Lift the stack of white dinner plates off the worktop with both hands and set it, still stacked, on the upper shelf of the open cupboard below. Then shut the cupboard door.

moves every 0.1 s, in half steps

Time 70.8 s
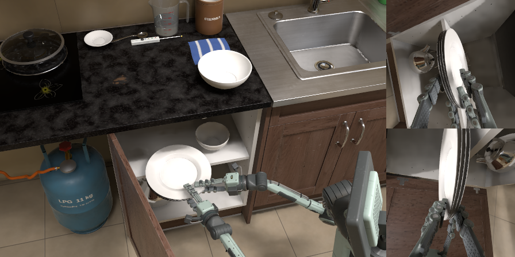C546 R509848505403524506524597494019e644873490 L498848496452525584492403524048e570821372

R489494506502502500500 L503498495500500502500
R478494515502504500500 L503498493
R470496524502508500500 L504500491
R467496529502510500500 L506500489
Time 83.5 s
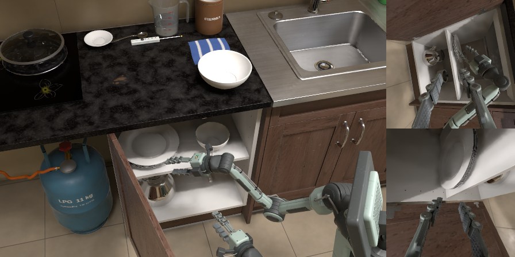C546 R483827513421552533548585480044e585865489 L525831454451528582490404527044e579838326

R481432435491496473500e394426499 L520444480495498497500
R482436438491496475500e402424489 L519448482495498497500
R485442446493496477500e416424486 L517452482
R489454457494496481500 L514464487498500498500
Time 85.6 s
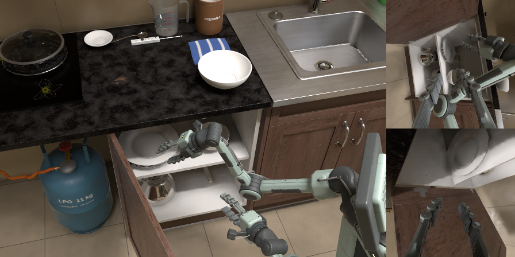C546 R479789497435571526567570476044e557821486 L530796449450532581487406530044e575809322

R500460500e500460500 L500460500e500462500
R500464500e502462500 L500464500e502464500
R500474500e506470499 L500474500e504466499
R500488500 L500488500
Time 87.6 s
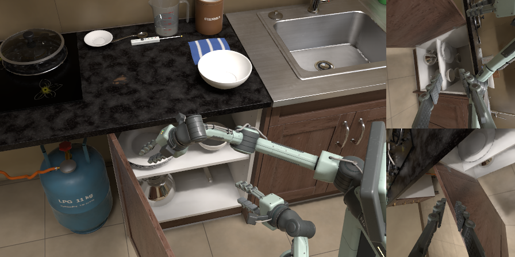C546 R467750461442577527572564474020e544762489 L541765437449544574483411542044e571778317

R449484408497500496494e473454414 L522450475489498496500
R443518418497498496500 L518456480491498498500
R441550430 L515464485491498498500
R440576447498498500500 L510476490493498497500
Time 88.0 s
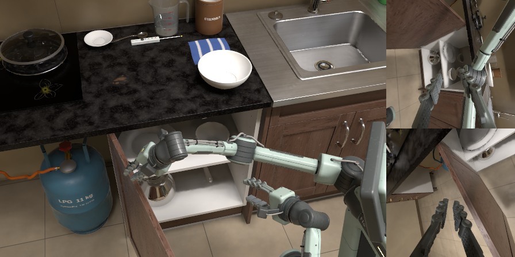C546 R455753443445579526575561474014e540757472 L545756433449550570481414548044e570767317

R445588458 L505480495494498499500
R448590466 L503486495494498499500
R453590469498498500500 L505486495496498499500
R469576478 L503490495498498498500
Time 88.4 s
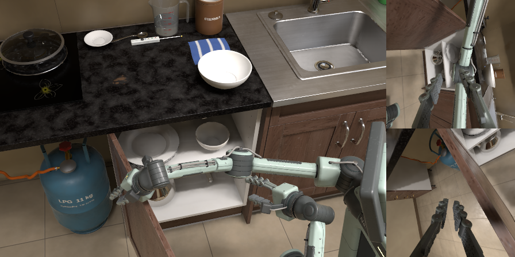C546 R444772435445580525575560473014e538764464 L546752431448554567479417551044e570762318

R492556491 L502492498498498498500
R513530502
R522512510
R523502512
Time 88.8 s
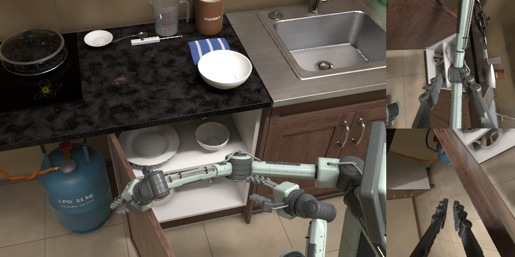C546 R445779435444579525575561474014e539770467 L546751431448555566478417551044e570761318

R525502511
R531500512502502498500
R540500514507502496500
R555500520511502494500
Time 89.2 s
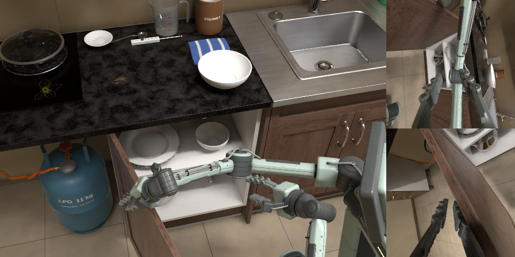C546 R452779438445579527575561475014e540772473 L546751431448555566478417551044e570761318

R564502526513502491500e509506537
R575502538515502491500e514502550
R583498549516504491500e520468571
R585498556518504490500e531430592
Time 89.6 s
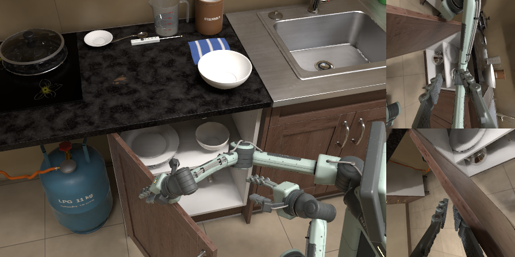C546 R468779446450578536578559480014e543771485 L546751431448555566478417551044e570761318

R582500565516506489500e540414590 Le500498500
R575504567516508487500e541424573
R564504567516506487500e540434557
R556502566514506487500e540440549 L500498500
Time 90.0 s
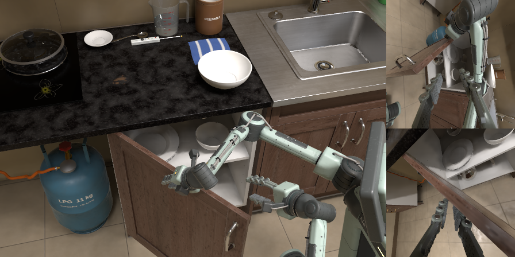C546 R484780460456576549581556485014e552755502 L546751431448555566478417551044e570761318

R551500569514508489500e542448545
R545500571516508489500e540452537
R539500572516508489500e540460535
R535500575514508489500e537470531
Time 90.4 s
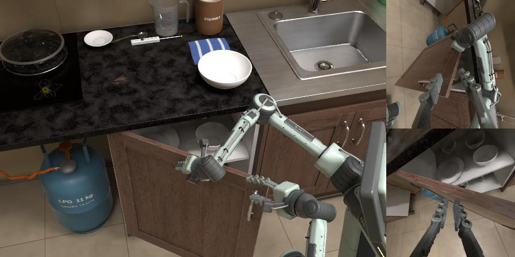C546 R494780475465572559584552487014e560745511 L546751431448555566478417551044e570761318

R529500574514508489500e534476528
R524500571515508491500e531480522
R519500565515508491500e526484519
R514502560513508493500e521488514
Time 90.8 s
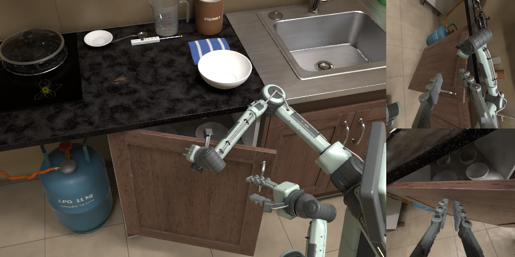C546 R500780491473567569587547488014e568741517 L546751431448555566478417551044e570761318

R509502553511508494500e516490511
R506500550511508494500e512494508
R503500544511506494500e509494506
R502502540509504494500e507498505
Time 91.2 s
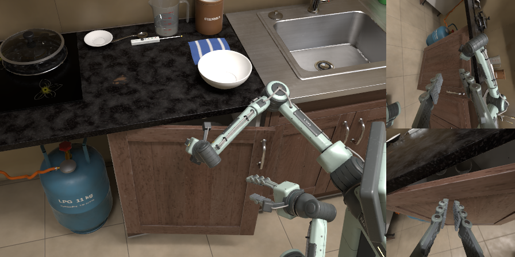C546 R501781502480562576589544487014e571739519 L546751431448555566478417551044e570760318

R501500536509504496500e507498505
R501500535509506496500e505498503
R498500531507506496500e502500502
R498502529507504496500e502500502
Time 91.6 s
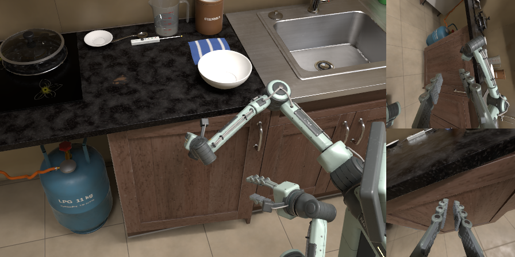C546 R501781510485558580590542486014e572739520 L546751431448555566478417551044e570761318

R497500527507504496500
R497500525505504497500
R498502523505502497500
R498502521506502499500
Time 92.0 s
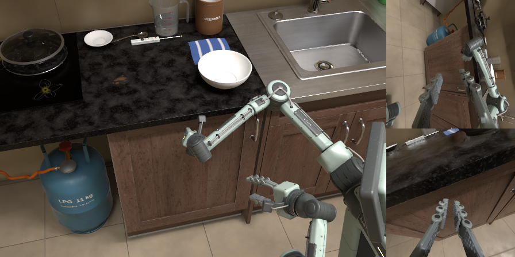C546 R500781516488555583590541486014e572739520 L546751431448555566478417551044e570761318

R498500519504504499500
R497500517504504497500
R497500517504502497500
R497502515504502499500
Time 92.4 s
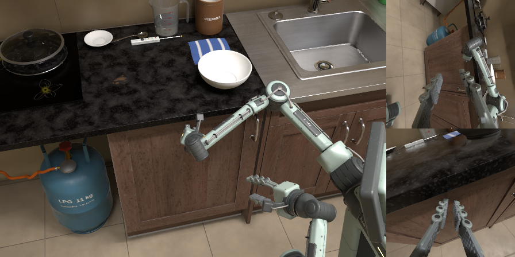C546 R500781520491552585591540485014e572740520 L546751431448555566478417551044e570761318

R496500513504502499500
R497500507
hold
hold
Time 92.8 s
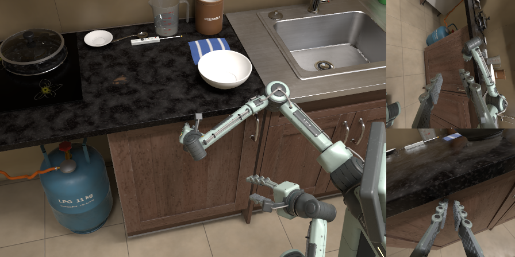C546 R499781521492551586590540485014e571740520 L546751431448555566478417551044e570761318

R507500482500490500500 L505500485500496500500
R511500461500480500528 L510500469500492500500
R517498444500472500500 L516498456500488500500
R519500433500468500540e516494511 L518500447500486500500
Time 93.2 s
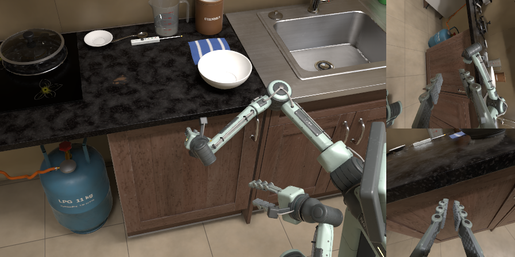C546 R502781514481551584592540497014e574741522 L549751425444555563475417550044e572760314

R521500431500466500540 L519500443498486500500
R519500433500466500540 L518500445498486500500
R516502448500474498540 L514502458500488500500
R511500461500482498530 L511502471500492498500
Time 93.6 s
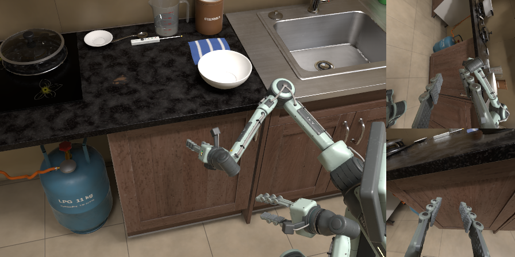C546 R506781500461550577590540519054e576740524 L553751414438554557471417547044e576759306

R504500481 L505500485
R501500496498498500500
hold
R500500500500500500500
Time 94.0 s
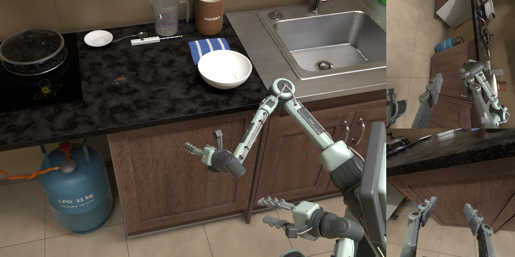C546 R507781497458551575589540523070e576740524 L553751412438555556469417547044e576759305

L500502500
hold
hold
hold
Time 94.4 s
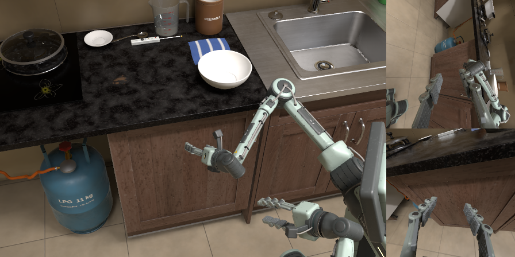C546 R507781497458551575589540523070e576740524 L553751412438555556469417547044e576759305

hold
hold
hold
hold
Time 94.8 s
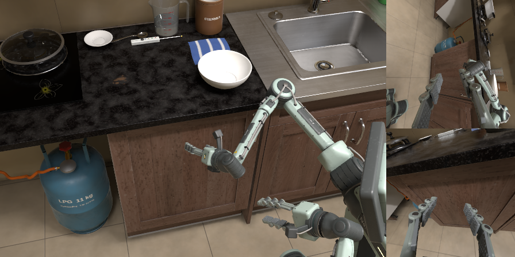C546 R507781498458551575589540523070e576740524 L553751412438555556469417547044e576759305

hold
hold
hold
hold
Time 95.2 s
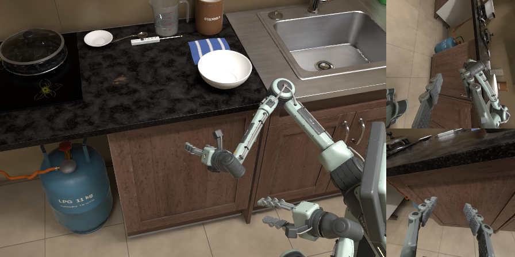C546 R507781498458551575589540523070e576740524 L553751412438555556469417547044e576759305

done
